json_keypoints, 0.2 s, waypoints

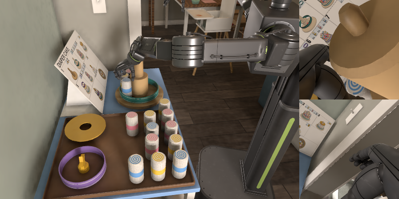R 476 -251 1175, 26 0 -97, 97 0 26, 81, tips 13 -10 103, 18 89 104, 3 89 105, -11 90 102, -24 88 86. L 643 98 928, 0 -3 -100, -100 8 0, 56, tips 11 -6 105, 20 -74 105, 5 -74 105, -9 -35 48, -19 -35 44. Base. Camera 331 942 1447, 19 -79 -59, -97 -23 0
{"right": {"points": [445.6, -251.1, 1290.5, 427.6, -250.8, 1161.7, 524.9, -251.0, 1187.4], "thumb": [12.6, -10.3, 103.3], "index": [17.7, 89.0, 104.3], "middle": [3.3, 89.5, 105.3], "ring": [-10.5, 89.9, 102.2], "little": [-23.7, 87.8, 85.8]}, "left": {"points": [642.9, 101.4, 1048.0, 605.4, 100.6, 928.0, 680.7, 94.7, 928.2], "thumb": [11.4, -6.1, 104.6], "index": [20.1, -74.3, 105.5], "middle": [5.5, -74.2, 105.4], "ring": [-8.6, -35.5, 48.2], "little": [-18.5, -35.0, 43.6]}, "base": [0.0, 0.0, 0.000]}

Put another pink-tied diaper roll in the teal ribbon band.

{"right": {"points": [445.7, -251.1, 1290.5, 427.7, -250.8, 1161.6, 525.0, -251.0, 1187.3]}, "left": {"points": [638.3, 108.3, 1084.3, 598.0, 107.6, 964.3, 678.7, 101.9, 964.4], "thumb": [12.3, -2.6, 104.6], "index": [20.1, -75.1, 105.4], "middle": [5.4, -76.0, 105.4], "ring": [-8.6, -33.5, 52.2], "little": [-17.5, -33.0, 48.6]}, "base": [-0.1, 0.1, 0.000]}
